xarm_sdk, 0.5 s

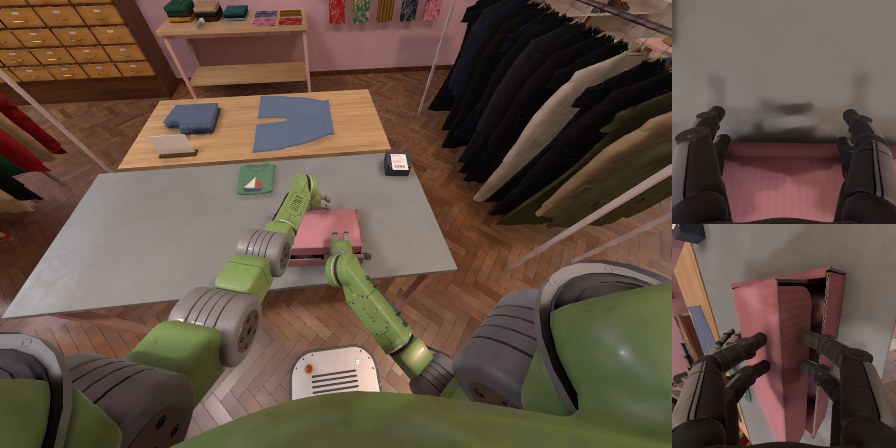R 481 -71 116, 66 -7 -75, -74 8 -67, 35, tips 19 -26 145, 18 25 146, -18 26 146, -18 -25 146. L 725 22 65, 42 -4 -91, -9 -100 0, 126, tips 18 74 147, 18 -74 146, -18 -74 147, -18 74 147. Base. Camera 103 -9 831, 55 -7 -83, -12 -99 0
right.set_servo_cartesian([481.0, -70.7, 116.5, -138.2, 0.2, -96.0])
right.set_gripper_position(236)
right.move_thumb(18.5, -25.8, 145.4)
right.move_index(18.4, 25.2, 145.5)
right.move_middle(-18.4, 25.7, 145.8)
right.move_ring(-18.4, -24.8, 145.6)
left.set_servo_cartesian([724.9, 21.5, 64.5, -179.9, -25.0, -5.1])
left.set_gripper_position(850)
left.move_thumb(18.4, 74.2, 146.5)
left.move_index(18.4, -74.3, 146.5)
left.move_middle(-18.4, -73.6, 146.6)
left.move_ring(-18.4, 73.7, 146.7)
base.move(0.0, 0.0, 0.0)

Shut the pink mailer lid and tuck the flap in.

right.set_servo_cartesian([474.4, -69.8, 98.9, -144.7, 0.3, -96.1])
right.set_gripper_position(136)
right.move_thumb(18.5, -24.8, 145.4)
right.move_index(18.4, 21.7, 144.6)
right.move_middle(-18.4, 20.2, 144.9)
right.move_ring(-18.4, -20.8, 144.6)
left.set_servo_cartesian([724.9, 21.5, 64.1, -179.9, -25.1, -5.1])
left.move_thumb(18.4, 74.1, 146.6)
left.move_index(18.4, -74.0, 146.1)
left.move_middle(-18.4, -74.2, 146.7)
left.move_ring(-18.4, 74.3, 146.2)
base.move(0.1, 0.1, 0.0)
